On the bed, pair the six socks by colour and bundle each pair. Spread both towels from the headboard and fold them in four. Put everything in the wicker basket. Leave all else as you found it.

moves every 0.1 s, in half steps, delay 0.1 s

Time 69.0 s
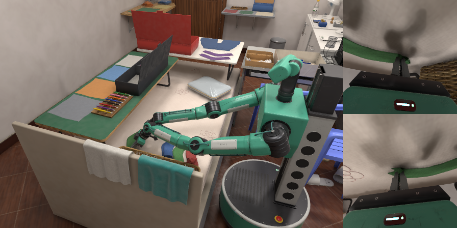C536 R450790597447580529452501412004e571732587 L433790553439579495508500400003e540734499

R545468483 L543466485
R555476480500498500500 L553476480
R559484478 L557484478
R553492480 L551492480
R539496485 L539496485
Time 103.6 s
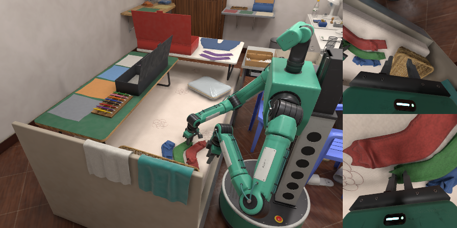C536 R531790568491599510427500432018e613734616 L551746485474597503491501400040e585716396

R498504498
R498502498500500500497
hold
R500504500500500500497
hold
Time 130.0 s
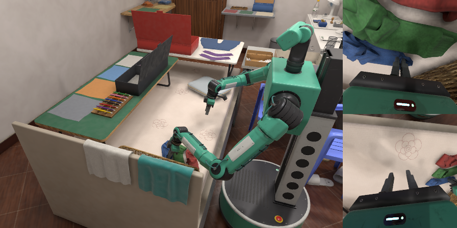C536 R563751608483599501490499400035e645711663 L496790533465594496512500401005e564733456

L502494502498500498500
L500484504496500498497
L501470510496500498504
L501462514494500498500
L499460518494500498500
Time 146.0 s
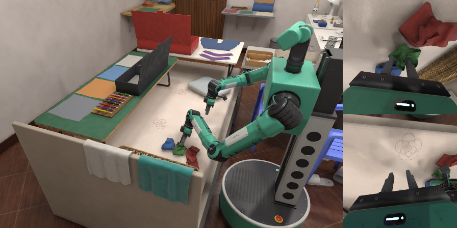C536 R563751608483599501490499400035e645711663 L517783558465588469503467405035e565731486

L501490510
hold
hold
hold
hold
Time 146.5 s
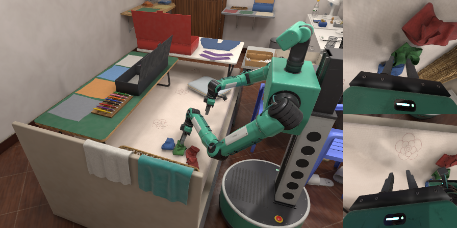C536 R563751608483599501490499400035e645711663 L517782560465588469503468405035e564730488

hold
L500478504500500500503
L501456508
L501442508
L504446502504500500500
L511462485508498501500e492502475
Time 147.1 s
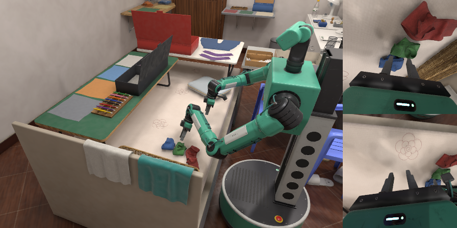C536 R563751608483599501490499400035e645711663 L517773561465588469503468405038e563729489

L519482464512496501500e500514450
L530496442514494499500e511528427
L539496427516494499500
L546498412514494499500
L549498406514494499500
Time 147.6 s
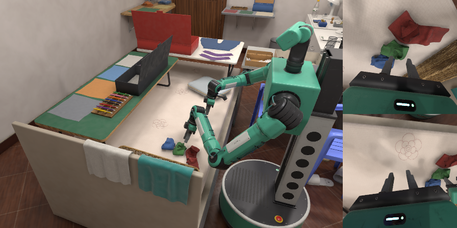C536 R563751608483599501490499400035e645711663 L524769549466591479506480402038e565734475

L547498404514494499500
L541500407514496499500
L532506415514496499500e535506399
L525514426512496499500e532498409
L517530433512498497500
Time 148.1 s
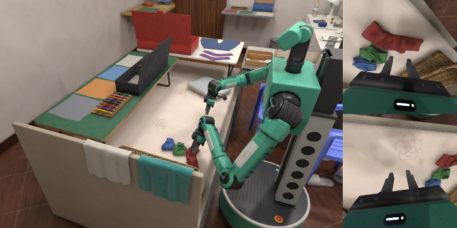C536 R563751608483599501490499400035e645711664 L534769528467594488510491401038e575739447

L513546437512498495500
L508548449
L505538464506500498500
L503520482504500500500
L501506492
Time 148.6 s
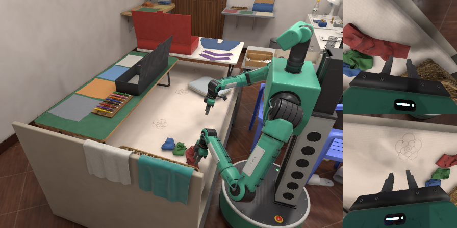C536 R563751608483599501490499400035e645711663 L537780513469595496511500401038e583738429

hold
hold
L500508500
L502518500
L504528498
L502532498
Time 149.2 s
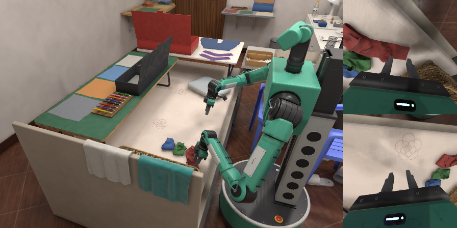C536 R563751608483599501490499400035e645711663 L537782513469595496511500401038e585738428

L502530498
L502522498
L502512498
hold
hold
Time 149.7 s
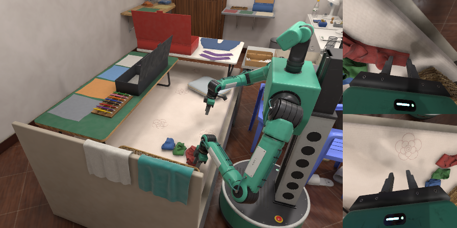C536 R563751608483599501490499400035e645711663 L538789513469595496511500401038e587739428

hold
L502500500
hold
L500502500
L500504500
L500504500
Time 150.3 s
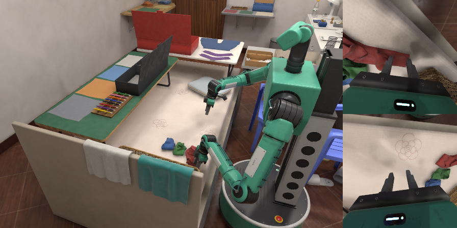C536 R563751608483599501490499400035e645711663 L538789513469595496511500401038e587739428

L502504498
L502504498
L502504498
hold
L502504498
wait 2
L500504500500500498497
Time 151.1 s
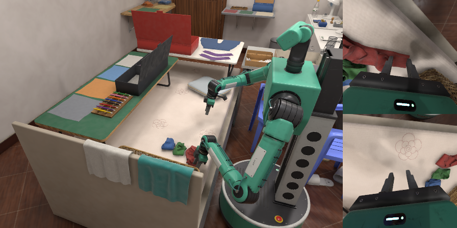C536 R563751608483599501490499400035e645711663 L538790513469595496511500401038e587739428

L500504502
L500504504500500500497
hold
L500502504502500500497
L500502506
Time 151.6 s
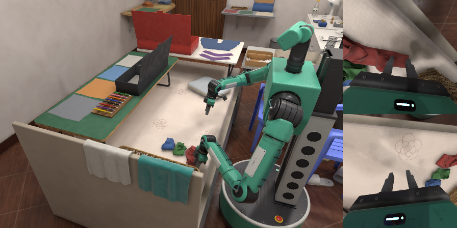C536 R563751608483599501490499400035e645711663 L538790513469595496511499401031e587740429

L500502506502500500497
L500502506
L500502506500500500497
hold
L502504506502500500497
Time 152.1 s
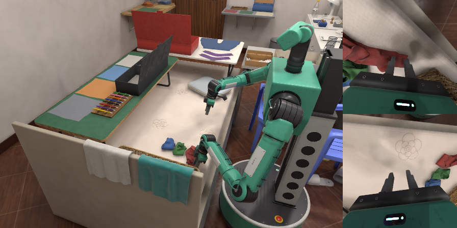C536 R563751608483599501490499400035e645711663 L537790514469595496511499401025e587740430

L502502506
L502502506502500500497
hold
L500504504500500500497
L500504506
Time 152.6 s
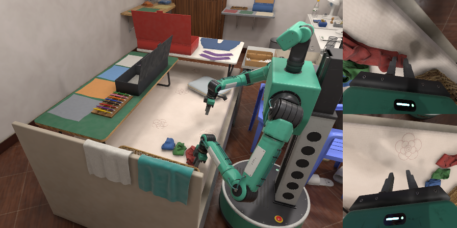C536 R563751608483599501490499400035e645711663 L537790515469595496512500401017e587740430

L500502506500500500497
L502502506
L502502504502500500497
hold
L502502500502500500497
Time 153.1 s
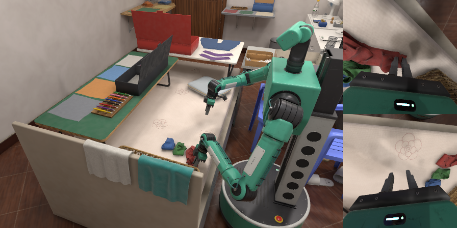C536 R563751608483599501490499400035e645711663 L537790516469595496512499401012e586741432

hold
L502502500500500500497
hold
L502502498500500500497
hold
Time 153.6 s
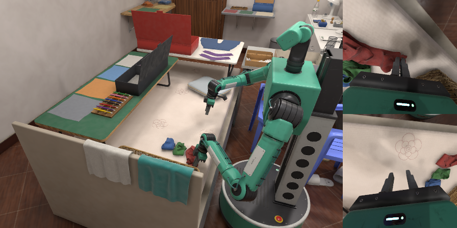C536 R563751608483599501490499400035e645711663 L537790516469595496512500401003e586741432

hold
L500494502498500500504
L500484506
L499472512496500502500
L497466516496500502500
L497464520494500502500
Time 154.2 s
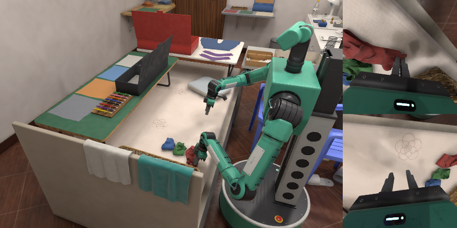C536 R563751608483599501490499400035e645711663 L537788517469595495512499401003e585741433

L498466522492500503500
L498468526492502503500
L498470530492502501500
L500474534490504499500
L501476536490504499500
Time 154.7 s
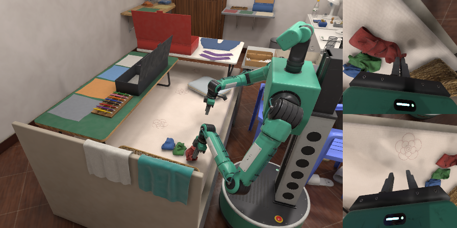C536 R563751608483599501490499400035e645711663 L536779524467594489511492401003e581741442

L503482538490504501500
L505488538492502501500e480498550
L505494538490502501500
L505500538490502499500
L507506542490504501500
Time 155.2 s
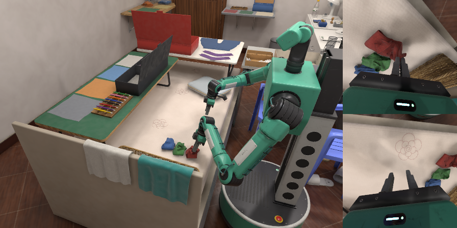C536 R563751608483599501490499400035e645711663 L536776534467592482508483402003e576741456

L507508540490504501500
L507510540490504501500
L507510536490502501500
L508518533490504501500
L506520530490504501500
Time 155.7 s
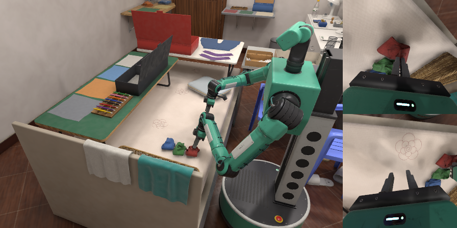C536 R563751608483599501490499400035e645711664 L538778545466590474505474404003e574741469

L506520522492504501500
L505516516
L503510508498502500500
hold
hold
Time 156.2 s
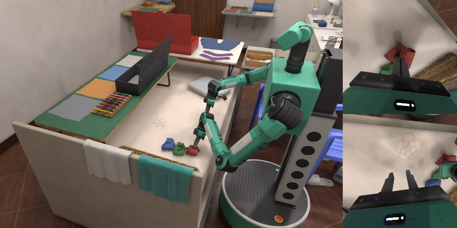C536 R563751608483599501490499400035e645711663 L539783550465588469503468405003e575740476

hold
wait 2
L500500496
hold
hold
L502498500
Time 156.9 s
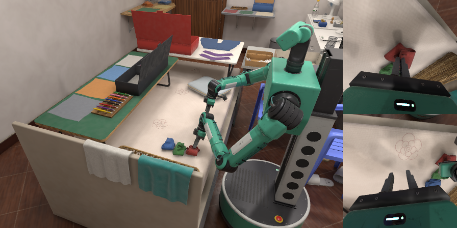C536 R563751608483599501490499400035e645711663 L539783550465588469503468405003e575740476

hold
hold
L500502504
L501506510
L501508514
L501508512
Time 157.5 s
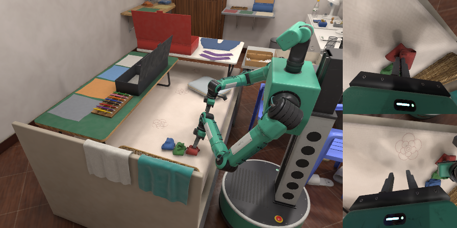C536 R563751608483599501490499400035e645711663 L539784551465588469503468405003e575740477

L501504508
L500500502
hold
hold
L501496508500500500532
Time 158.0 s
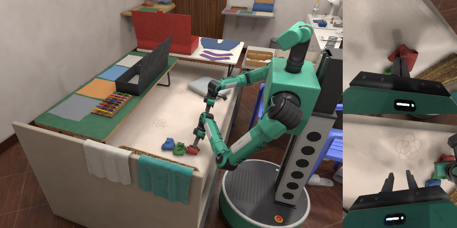C536 R563751608483599501490499400035e645711663 L539785553465588469503468405003e575740479

L501494516
L499492520e493490521
L499492516e491490519
L499488516
L501488516
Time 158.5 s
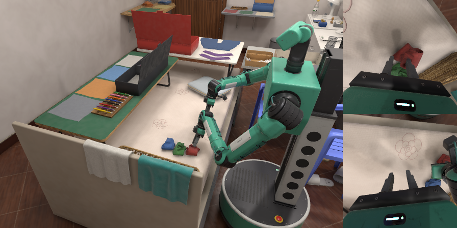C536 R563751608483599501490499400035e645711663 L538784557465588469503468405035e574739483

hold
L500496502
hold
hold
L502482502
L502462506
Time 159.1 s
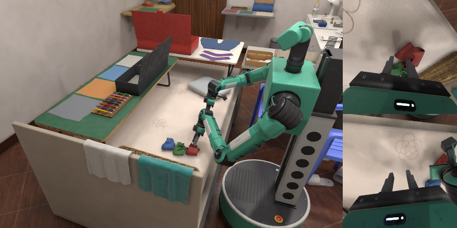C536 R563751608483599501490499400035e645711663 L539782559465588469503467405035e574738485

L501444508502500500500
L502436506504502500500e452468499
L504436498508510495500e442466480
L501442490514516493500e457478463
L507450481517520491500
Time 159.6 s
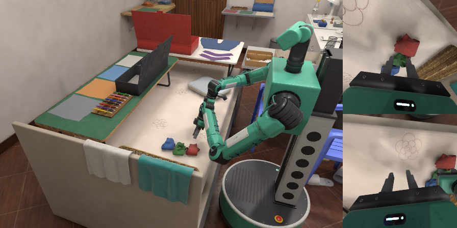C536 R563751609483599501490499400035e645711663 L539768560465590474498472404035e567733484

L508452475519522491500
L510458467519522491500
L511462461517522491500
L513468453517522491500
L512472451517522491500
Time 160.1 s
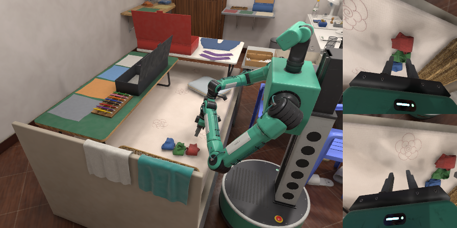C536 R563751608483599501490499400035e645711663 L541757553470595497477489403035e563733469

L513482453515518491500
L511490463510512493500
L505494480506506498500
L501498492
L500498498500500500500
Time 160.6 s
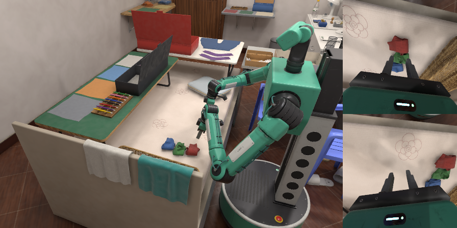C536 R563751608483599501490499400035e645711663 L544753544475596510465501406035e565734453

hold
hold
R500492498e496490502 L502494498e496492500
R500482498e496480502 L502484498e496482500
R502470498e498470500 L500472498e498470500
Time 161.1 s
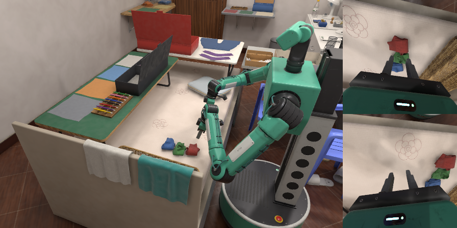C536 R563751608483599501490499400035e645710664 L544753544476597509465500406035e564733453

R502462498e500462498 L502460500e500462502
R502452500e498456500 L502452500e498456502
R500444500e494454500 L502444498e496454504
R500446500e496456500 L500448498e496456502
R502454498e498458498 L500454498e498458502
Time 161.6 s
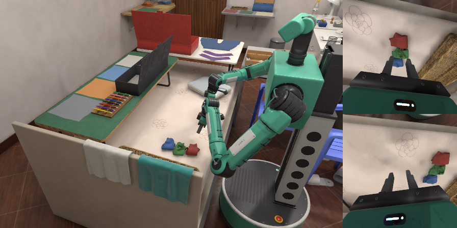C536 R563739608483599501490499400035e644700664 L544741544475596509465500406035e564723453

R502458498e498460498 L502458498e500458502
R502456498e498458498 L502454498e500458502
R500456498e498458498 L502456500e500456500
R502456498e498458498 L502458500e500456500
R502454498e498458498 L502456498e500456500
